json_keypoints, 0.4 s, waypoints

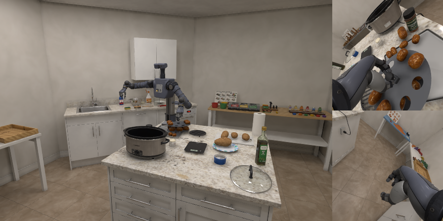R 520 -291 288, 0 -1 -100, 97 26 0, 22, tips 15 21 124, 15 73 126, 7 43 74, -10 40 66, -21 39 59. L 410 617 143, 0 0 -100, -87 -49 0, 22, tips 15 -27 124, 23 -63 125, 6 -63 126, -10 -43 56, -22 -42 51. Base. Camera 1972 1981 715, -69 -69 -22, -71 71 0
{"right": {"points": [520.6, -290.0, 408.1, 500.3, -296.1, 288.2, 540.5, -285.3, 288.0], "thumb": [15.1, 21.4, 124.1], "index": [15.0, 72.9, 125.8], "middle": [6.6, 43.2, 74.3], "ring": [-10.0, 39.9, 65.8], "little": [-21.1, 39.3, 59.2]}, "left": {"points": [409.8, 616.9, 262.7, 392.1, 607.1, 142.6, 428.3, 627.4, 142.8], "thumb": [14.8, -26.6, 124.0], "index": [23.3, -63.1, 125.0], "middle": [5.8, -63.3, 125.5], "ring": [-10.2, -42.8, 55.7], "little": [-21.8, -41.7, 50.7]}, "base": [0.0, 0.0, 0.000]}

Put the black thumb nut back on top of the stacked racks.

{"right": {"points": [520.5, -289.9, 408.1, 500.1, -296.1, 288.2, 540.5, -285.3, 288.1], "thumb": [15.1, 21.5, 124.1], "index": [14.9, 72.7, 125.8], "middle": [6.6, 43.3, 74.5], "ring": [-10.0, 39.8, 65.7], "little": [-21.6, 39.2, 58.7]}, "left": {"points": [408.8, 616.4, 254.0, 397.7, 610.3, 133.9, 420.9, 623.2, 134.0], "thumb": [15.7, -41.7, 119.9], "index": [22.6, -57.6, 123.5], "middle": [5.6, -54.5, 122.2], "ring": [-10.3, -43.0, 55.3], "little": [-21.1, -40.9, 51.4]}, "base": [0.0, 0.0, 0.001]}
